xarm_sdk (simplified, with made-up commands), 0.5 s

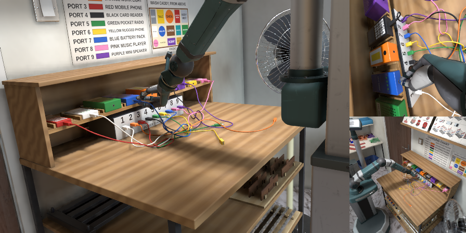R 128 789 906, -32 93 -18, 55 3 -84, 0, tips 15 38 124, 24 44 123, 8 55 125. Base. Camera -647 7 1117, 75 61 -25, 61 -79 -8
arm.set_servo_cartesian([128.3, 788.6, 906.4, -102.1, -31.3, 25.1])
arm.set_gripper_position(0)
arm.move_thumb(15.5, 38.0, 124.0)
arm.move_index(23.9, 43.7, 123.4)
arm.move_middle(8.4, 55.2, 125.3)
base.move(0.0, 0.0, 0.0)

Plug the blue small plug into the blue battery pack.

arm.set_servo_cartesian([128.4, 801.9, 907.9, -102.0, -31.4, 25.0])
arm.move_thumb(18.5, 70.0, 108.1)
arm.move_index(18.7, 33.0, 117.4)
arm.move_middle(4.4, 37.2, 116.3)
base.move(0.1, 0.0, 0.0)
